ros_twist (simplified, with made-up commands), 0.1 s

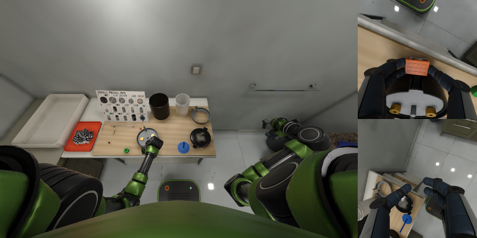R 404 -498 1216, 31 -15 -94, -87 -45 -22, 24, tips 0 -21 145, 12 20 146, -12 20 146. L 383 218 885, 17 3 -98, -32 95 -3, 41, tips 0 28 144, 12 -30 146, -12 -30 146. Base. Head 0 58. Camera 101 -1 1822, 53 0 -85, 0 -100 0

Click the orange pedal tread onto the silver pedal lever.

right_twist: {linear: {x: 0.000, y: 0.000, z: 0.000}, angular: {x: 0.00, y: 0.00, z: 0.00}}
right_gripper: {position: 0.025}
right_thumb: {thumb_x: 0.000, thumb_y: 0.000, thumb_z: 0.000}
right_index: {index_x: 0.000, index_y: 0.000, index_z: 0.000}
right_middle: {middle_x: 0.000, middle_y: 0.000, middle_z: 0.000}
left_twist: {linear: {x: -0.002, y: -0.001, z: -0.005}, angular: {x: 0.00, y: 0.00, z: 0.00}}
left_gripper: {position: 0.027}
left_thumb: {thumb_x: 0.000, thumb_y: 0.000, thumb_z: 0.000}
left_index: {index_x: 0.000, index_y: 0.000, index_z: 0.000}
left_middle: {middle_x: 0.000, middle_y: 0.000, middle_z: 0.000}
cmd_vel: {linear: {x: 0.000, y: 0.000}, angular: {z: 0.00}}
head: {pan: 0.00, tilt: 0.00}
